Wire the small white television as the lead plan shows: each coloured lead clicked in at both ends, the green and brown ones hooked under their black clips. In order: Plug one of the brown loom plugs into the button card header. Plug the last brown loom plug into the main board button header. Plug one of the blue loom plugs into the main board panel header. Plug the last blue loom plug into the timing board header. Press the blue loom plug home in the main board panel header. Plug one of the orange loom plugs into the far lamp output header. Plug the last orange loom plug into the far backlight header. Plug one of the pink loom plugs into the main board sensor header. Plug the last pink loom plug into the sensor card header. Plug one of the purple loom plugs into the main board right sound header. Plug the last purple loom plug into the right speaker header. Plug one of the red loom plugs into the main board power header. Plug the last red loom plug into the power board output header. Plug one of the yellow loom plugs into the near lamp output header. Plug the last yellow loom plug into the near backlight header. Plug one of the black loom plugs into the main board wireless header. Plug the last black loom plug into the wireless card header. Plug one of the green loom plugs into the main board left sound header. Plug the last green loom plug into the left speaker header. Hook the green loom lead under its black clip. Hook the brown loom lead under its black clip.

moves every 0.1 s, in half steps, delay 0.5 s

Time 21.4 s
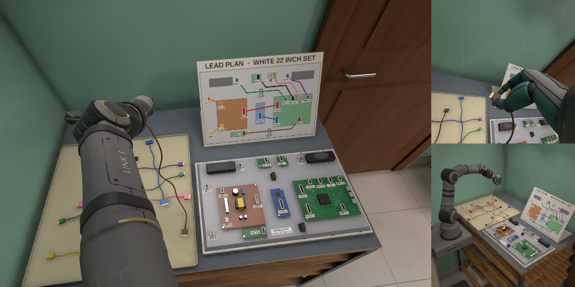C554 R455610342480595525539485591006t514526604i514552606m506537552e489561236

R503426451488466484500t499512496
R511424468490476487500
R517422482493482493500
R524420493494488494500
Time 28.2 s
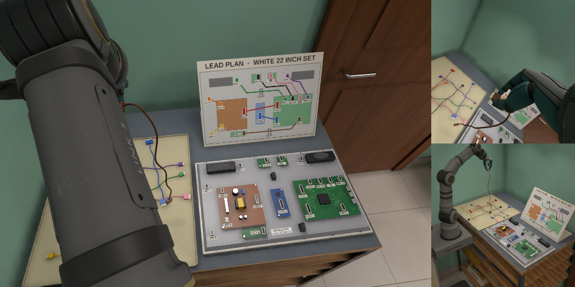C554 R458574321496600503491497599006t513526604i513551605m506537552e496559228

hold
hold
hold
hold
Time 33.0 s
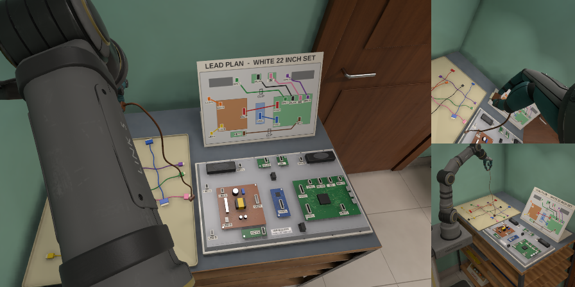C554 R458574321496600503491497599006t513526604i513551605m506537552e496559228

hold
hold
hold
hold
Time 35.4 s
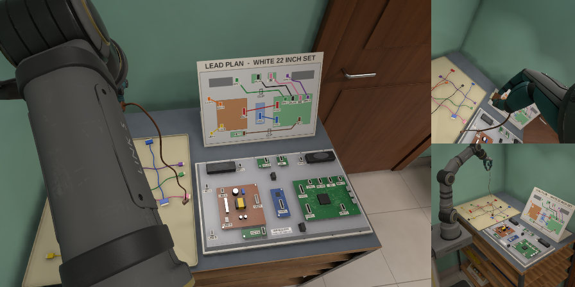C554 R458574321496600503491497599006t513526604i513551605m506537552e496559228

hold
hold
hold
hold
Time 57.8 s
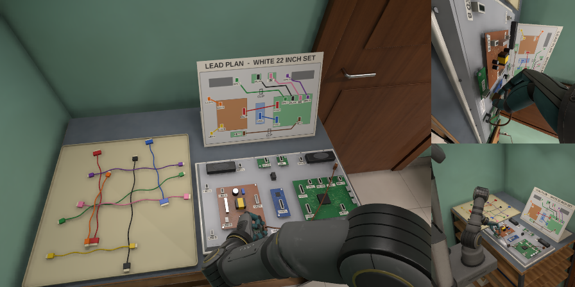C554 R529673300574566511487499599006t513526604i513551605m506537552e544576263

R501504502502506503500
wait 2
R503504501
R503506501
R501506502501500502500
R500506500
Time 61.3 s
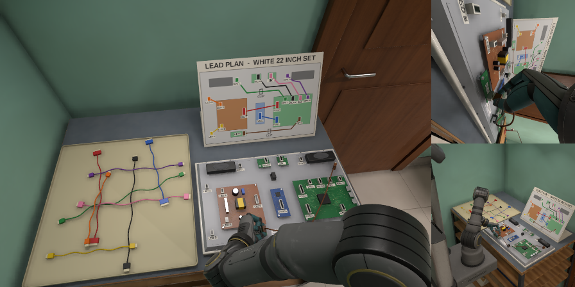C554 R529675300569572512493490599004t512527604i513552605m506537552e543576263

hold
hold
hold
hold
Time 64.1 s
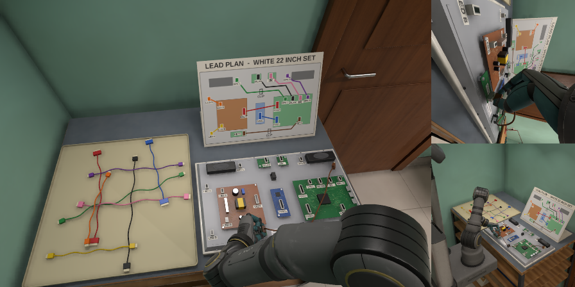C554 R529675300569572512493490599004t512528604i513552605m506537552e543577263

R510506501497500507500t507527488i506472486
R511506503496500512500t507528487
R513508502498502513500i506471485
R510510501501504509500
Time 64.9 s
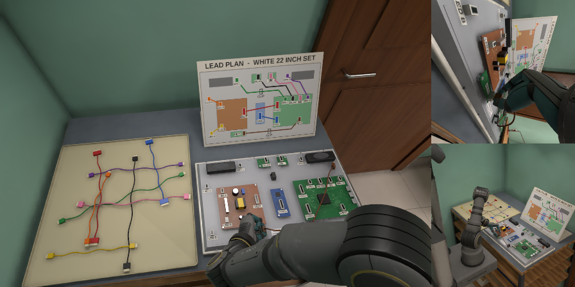C554 R529675300565575511494490599004t513528604i513552605m506537552e545575262

R507508500
hold
hold
R504504500
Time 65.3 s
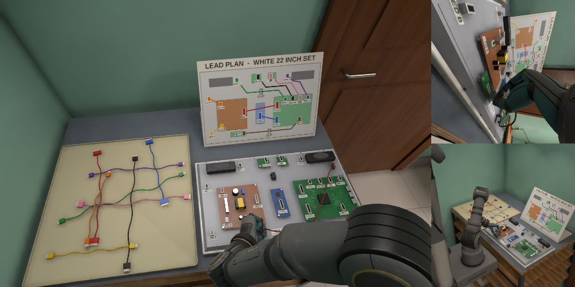C554 R529677300564576512497488599004t513528604i513552605m506537552e544576263

R502500499
R502498499
hold
hold
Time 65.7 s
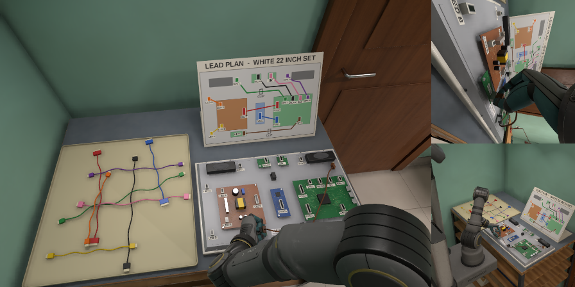C554 R529677300564576512497487599004t513528604i513552605m506537552e544576263

hold
R503500501
hold
hold
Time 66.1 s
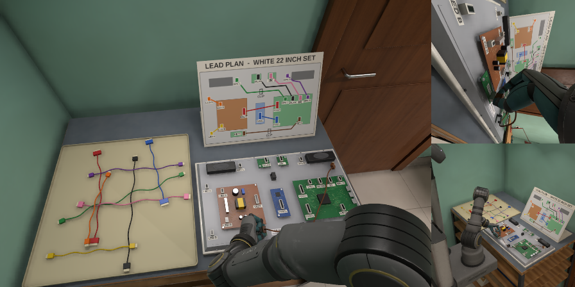C554 R529676300564576512497487599004t514528604i513552605m506537552e544576263

hold
hold
hold
hold
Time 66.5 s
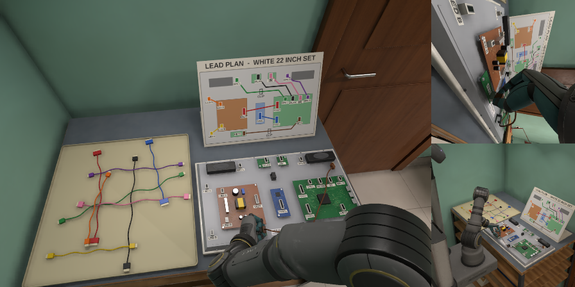C554 R529676300564576512497487599004t514528604i513552605m506537552e544576262

hold
Rt503521491i504477490
Rt501508498i501492498
Rt500499500i499500500
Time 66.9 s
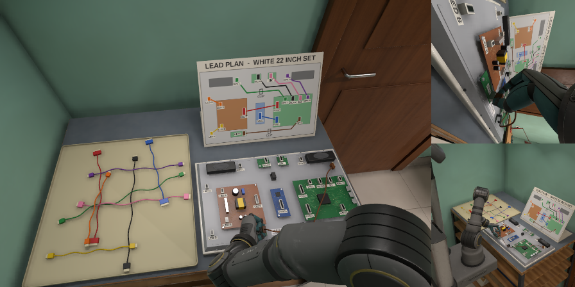C554 R529676300564576512497487599004t514528604i513552605m506537552e544576262

Rt500499500i499501500
Rt501498500i500501500
Rt500498500i500501500
R501498502t500494500i500505499m500500502
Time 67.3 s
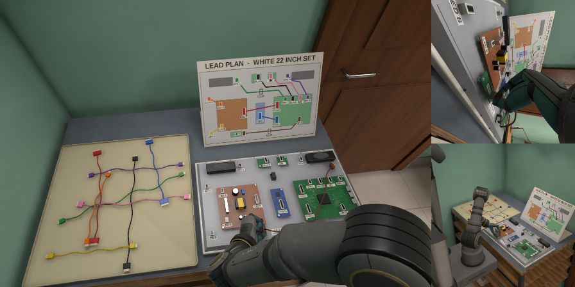C554 R529676300564576512497487599004t514528604i514552605m506537552e544576262

Ri500505499m500499505
R501498502t499496500m500498506
Ri500501500m500499506
Rm500500505
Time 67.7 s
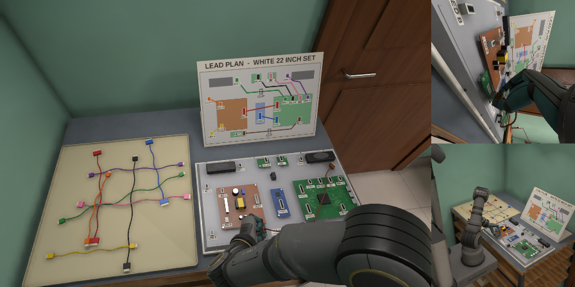C554 R529676300564576512497487599008t514525604i513555606m506537552e544576263

hold
hold
R496492498m500501502
R491482496
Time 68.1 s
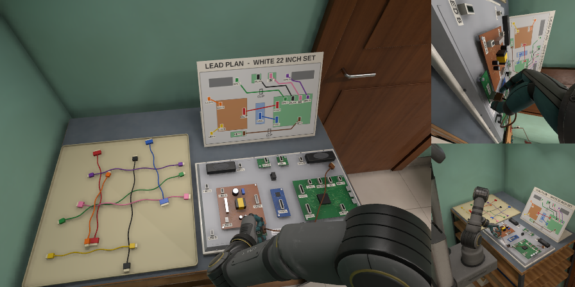C554 R529676300564576512497487599015t513520604i513560605m506536558e544576262

R483468496
R482458497
R479442496
R479432496
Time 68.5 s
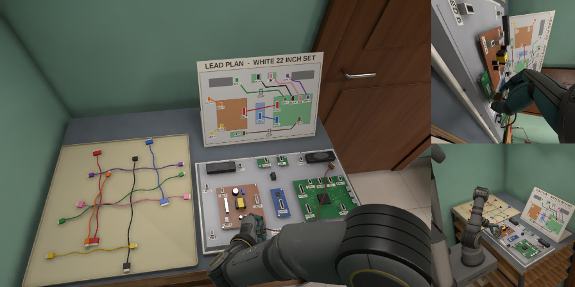C554 R529676300564576512497487599015t513520604i513559605m506536561e544576262

R479422496
R481424495
R486444497
hold
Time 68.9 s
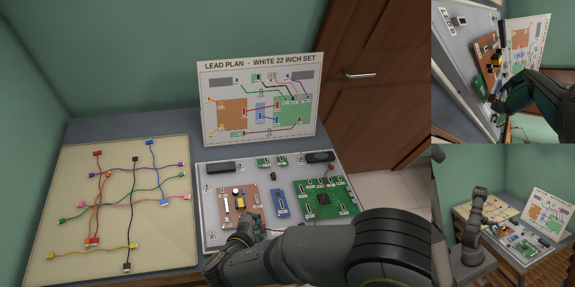C554 R527671299564576512497487599015t513520604i513559605m506537563e545574261

hold
hold
hold
hold
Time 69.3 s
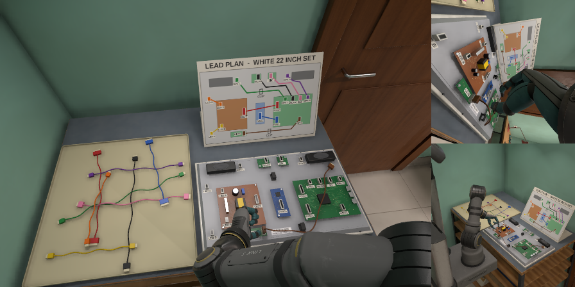C554 R523659299564576512497487599015t513520604i513559605m506537563e549569255

hold
hold
hold
hold
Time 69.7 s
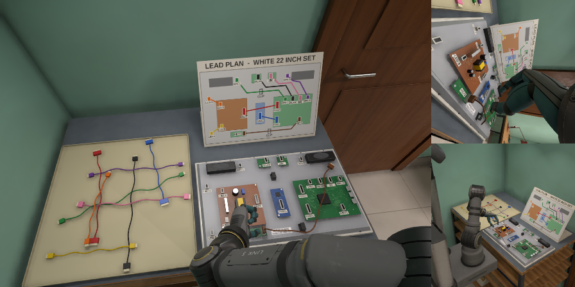C554 R522657298564576512497487599015t513520604i513559605m506537563e550568253

hold
hold
hold
hold
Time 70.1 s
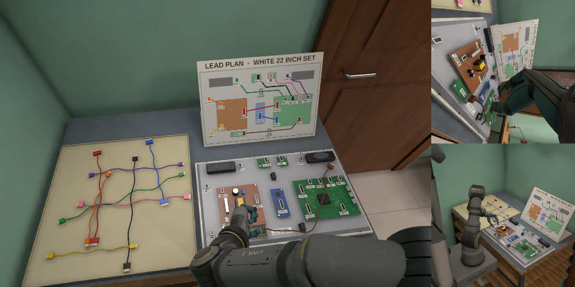C554 R522657298564576512497487599015t513520604i513559605m506537563e550568254

hold
hold
hold
hold
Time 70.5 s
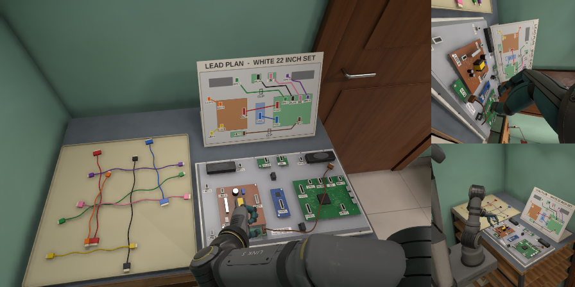C554 R522657298564576512497487599015t513520604i513559605m506537563e550568254

R501462502
R501424502
R501392502
R503384501
R503382501
R503382501
R501382502
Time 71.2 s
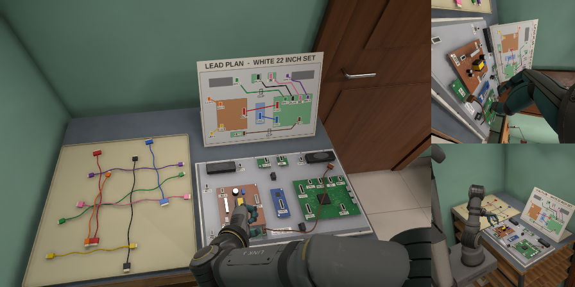C554 R522654298564576512497487599015t513520604i513559605m506537563e550567253

R503388501
R503420501
R503456501
hold
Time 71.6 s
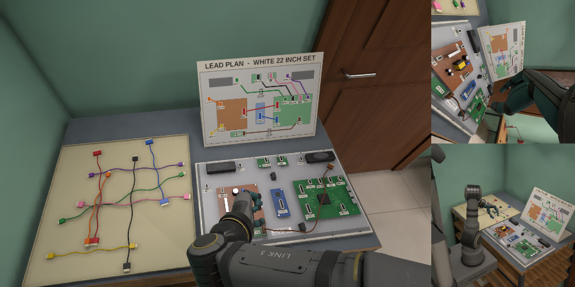C554 R522633298564576512497487599015t513520604i513559605m506537563e560561242

hold
hold
hold
hold
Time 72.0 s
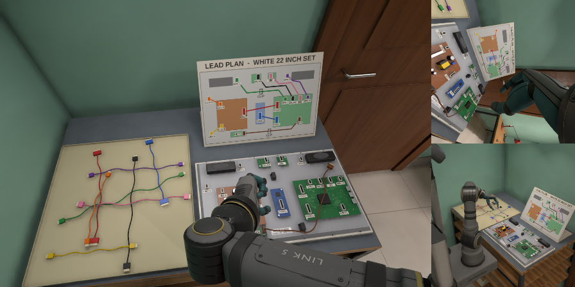C554 R522619298563576512497487599015t513520604i513559605m506537563e563560237

hold
R502500503
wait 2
B496502500
B485507500
B471514500
B459520500
B454523500
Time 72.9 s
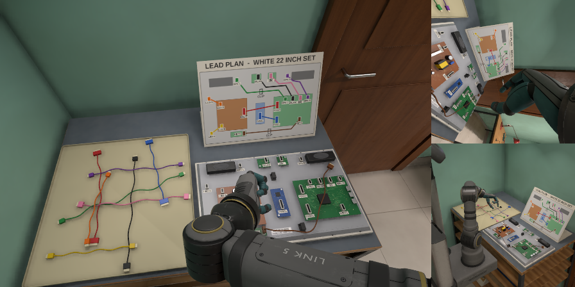C554 R522618298564576512497487599015t513520604i513559605m506537563e564560237

B456522500
B466517500
R504500507 B481510500
hold
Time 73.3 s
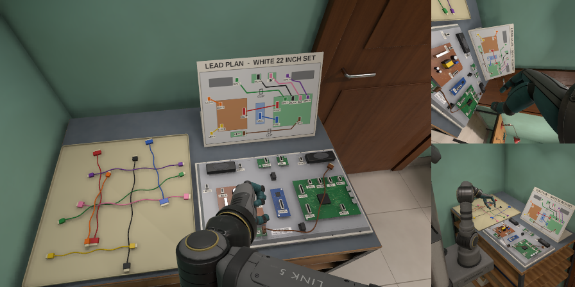C554 R520618291564576512497487599015t513520604i513559605m506537563e562560231

hold
hold
hold
hold
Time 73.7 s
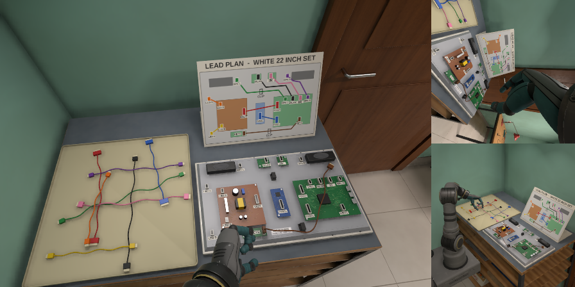C554 R513618272564576512497487599015t513520604i513559605m506537563e555560212

hold
hold
R501502502
R501512502e500512500
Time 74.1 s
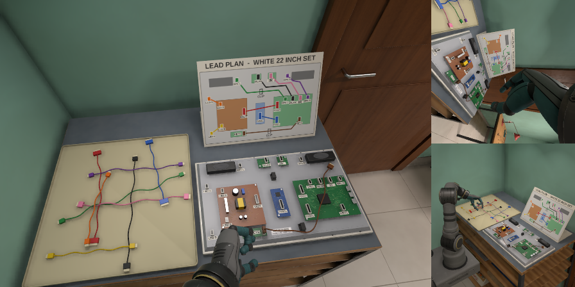C554 R513618273564576512497487599015t513520604i513559605m506537563e554560211

R501526502e500528500
R503542501e502544499
R503554501e500552500
R503564501e499554503
R501562502e497554502
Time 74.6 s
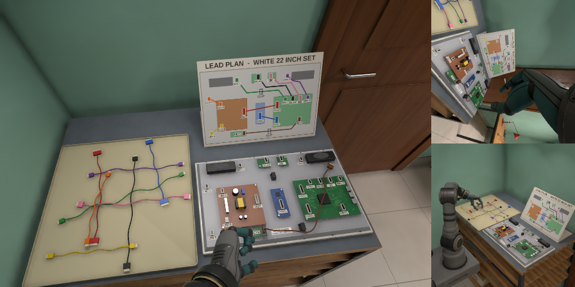C554 R513618273564576512497487599015t513520604i513559605m506537563e554560211

R502558503e498554501
R501554502e500554500
R503554501e500554500
R503554501e500554500
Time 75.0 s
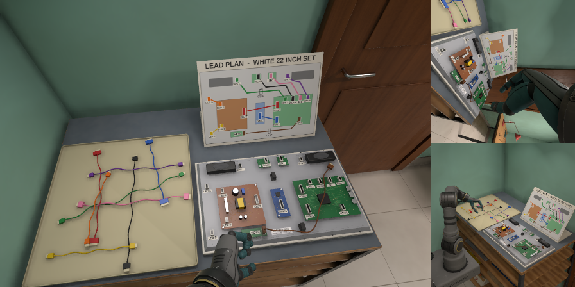C554 R513625273564576512497487599015t513520604i513559605m506537563e554565211

R503554501e500554500
R501554502e500554500
R501552502e500554500
R501552502e500554500
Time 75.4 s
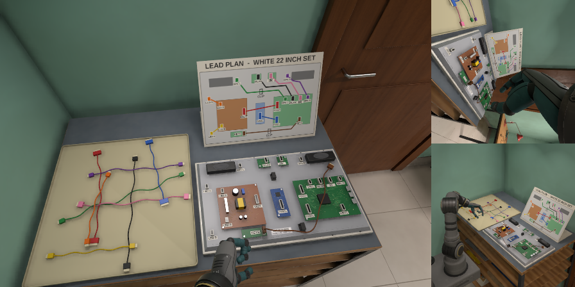C554 R513635273564576512497487599015t513520604i513559605m506537563e554574211

R501552502e500554500
R503552501e500554500
R503550501e502554499
R503544501e502554496
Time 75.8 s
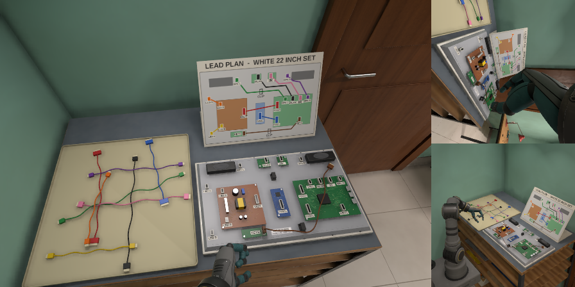C554 R513645273564576512497487599015t513520604i513559605m506537563e554585211

R501532502e502544496
hold
hold
hold
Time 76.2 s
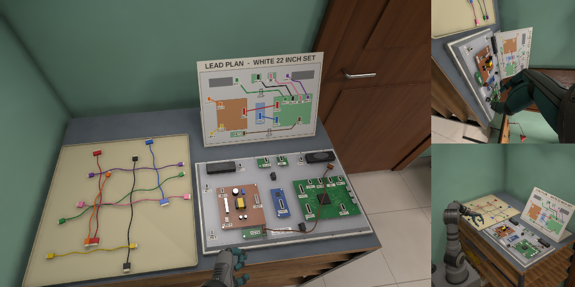C554 R513654273564576512497487599015t513520604i513559605m506537563e554594211

hold
B500505500
B500518500
B500534500
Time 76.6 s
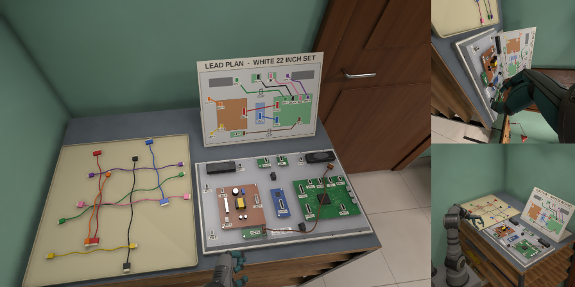C554 R513658273564576512497487599015t513520604i513559605m506537563e554600211

B499543500
B499542500
B500531500
hold
hold
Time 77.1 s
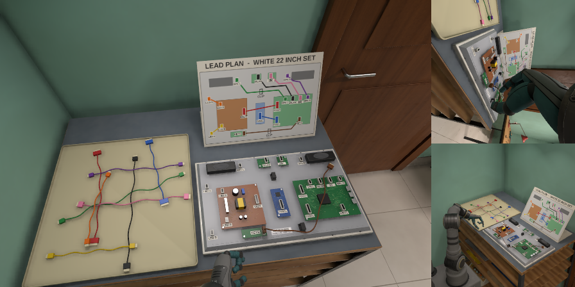C554 R509658272564576512497487599015t513520604i513559605m506537563e547600210

hold
R501500502
hold
hold
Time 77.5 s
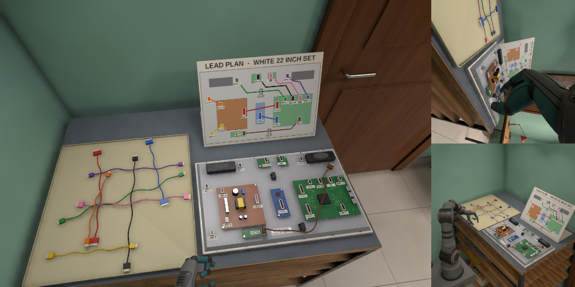C554 R493658270564576512497487599015t513520604i513559605m506537563e535600209

hold
hold
hold
hold
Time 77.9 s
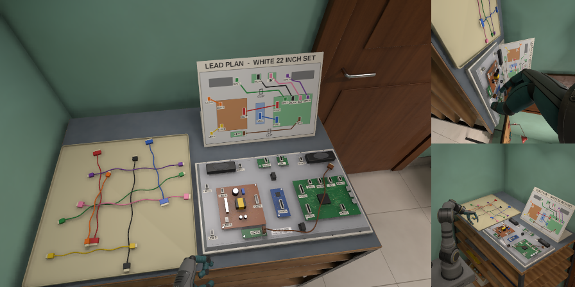C554 R493658271564576512497487599015t513520604i513559605m506537563e535600209

R537502529498490501500
R572506559497480499500
R602508583496472500500
R611510589494468499500
R612510591494468499500
R612510591496468500500
R614510590496468500500
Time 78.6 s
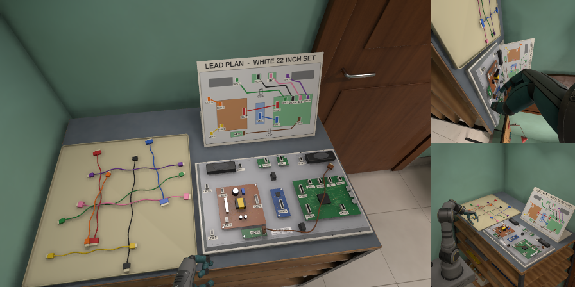C554 R494658272564576512496487599015t513520604i513559605m506537563e535600208

R614510590496468500500
R614510590496468500500
R613510592496468500500
R613510592497470499500
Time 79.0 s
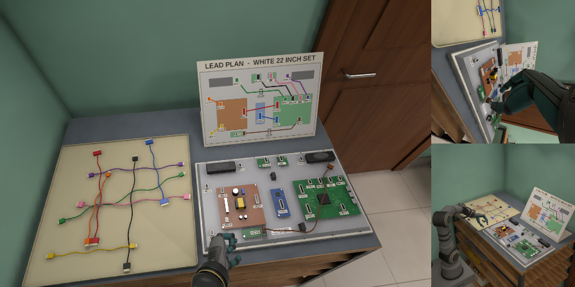C554 R514660287561576521478491597015t513520604i513559605m506537563e544599198

R609510590497472499500
R595508578499478498500
R578504565500484500500
R563502553500488500500
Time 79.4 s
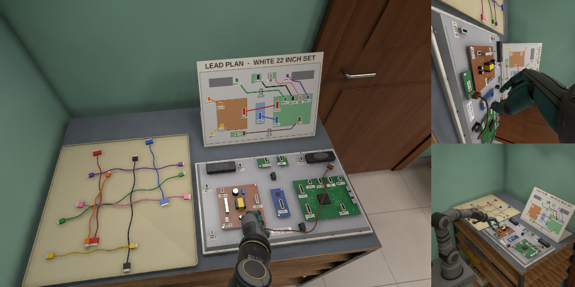C554 R532662302556577529461494592015t513520604i513559605m506537563e546599197

R559502546500490500500
R561504549499488498500
R566504554499488498500
R568506557499486498500
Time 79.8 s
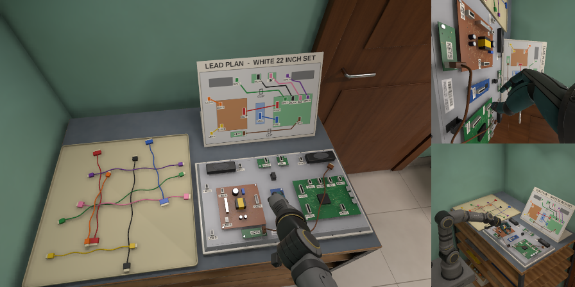C554 R549664316551578536447496585015t513520604i513559605m506537563e546599206

R576506566500484500500
R589506577500480500500
R600508586500478500500
R608508591500478500500
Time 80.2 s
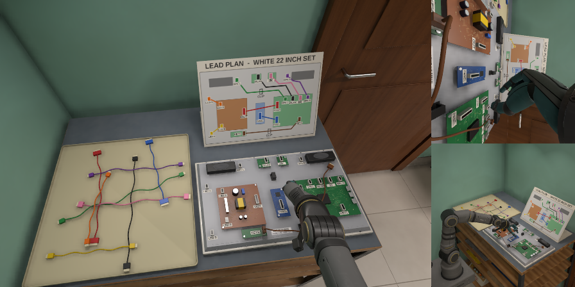C554 R557664323550578538443496582015t513520604i513559605m506537563e545599212

R603516587497474499500
R593526579497472499500
R570542560497474499500
R545554538
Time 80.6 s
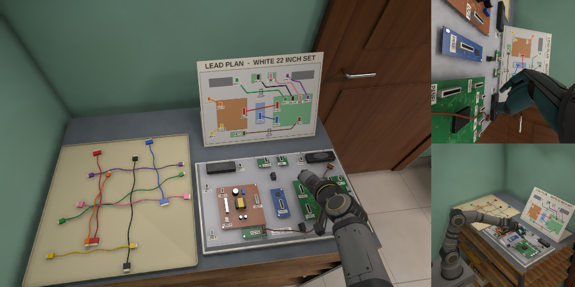C554 R570665333547579540437498577015t513520604i513559605m506537563e547603224

R520548518
R507530507
hold
hold
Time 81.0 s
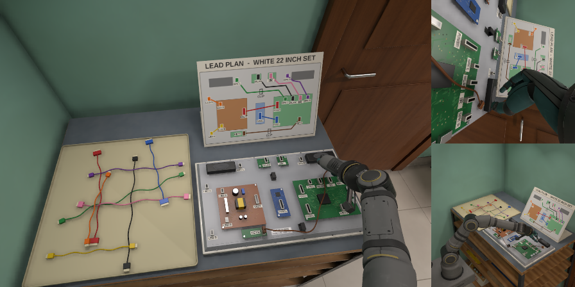C554 R588668349540579546425499566015t513520604i513559605m506537563e559616244

hold
hold
hold
hold
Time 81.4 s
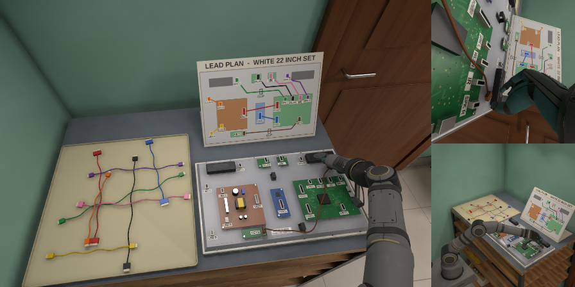C554 R592675352537580548422499562015t513520604i513559605m506537563e562620247

R499498498
hold
hold
hold
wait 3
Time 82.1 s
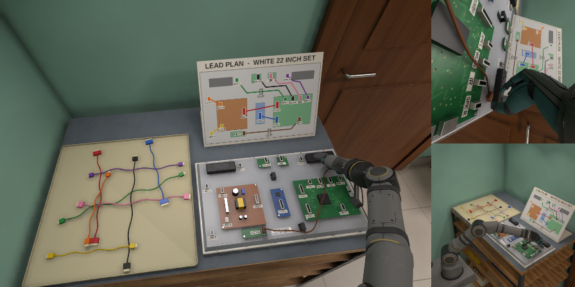C554 R592676352538579548422499562015t513520604i513559605m506537563e562620247

hold
R498512501
R499524503502502499500
R499528503
R501522502
R500514500
R500512500
hold
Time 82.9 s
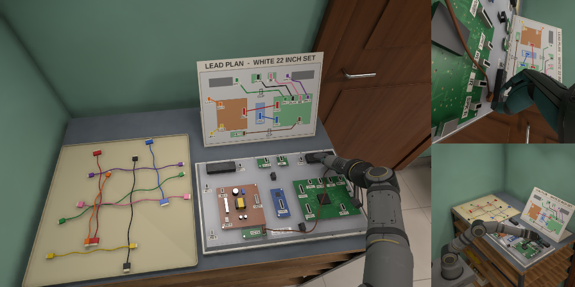C554 R592676352538579548422499562015t513520604i513559605m506537563e562620247

hold
hold
Rt500502500i500498500
Rt500504500i500496500
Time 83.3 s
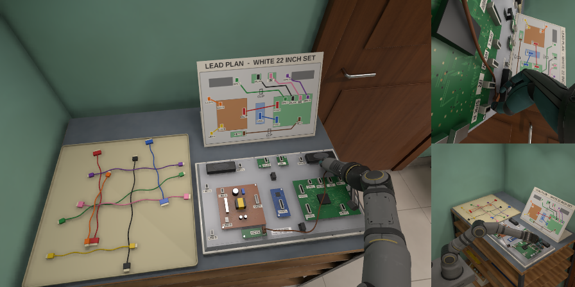C554 R592680352538579548422499563015t513520604i513559605m506537563e562621248

Ri500496500
Rt500504500i500495500
Rt500504500i500495500
Ri500495500
Rt501500500i500498500
Rt501504499i501496499m500500499
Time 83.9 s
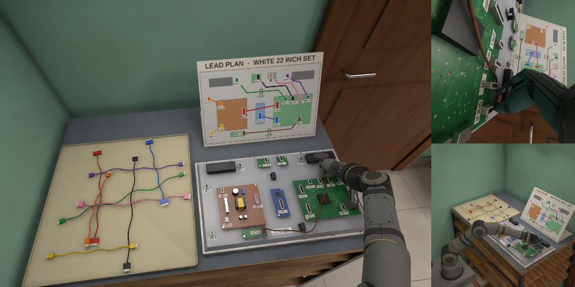C554 R592681352538579548422499563013t512521604i513558605m506537563e563621248

Rt501508497i501492497m500500497
Rt501511497i502490497
Rm500500497
Rt501509498i501492498m500500497
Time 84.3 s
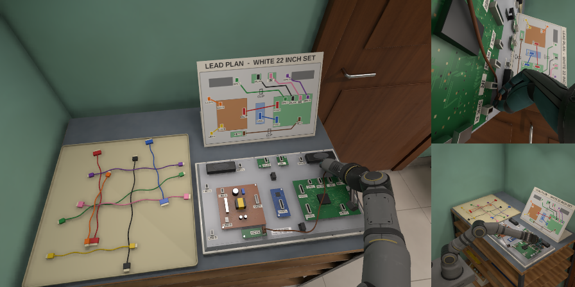C554 R592681352538579548422499563008t512525605i513553606m506537563e563621248

Rt501507498i501493498
Rm500500497
Rt500504499i500496499
Rm500500498
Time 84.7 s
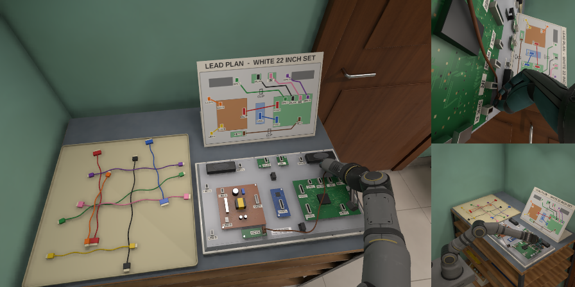C554 R592681352538579548422499563006t513525604i513551605m506537560e563621248

hold
R500494500
R500486500
R500472500
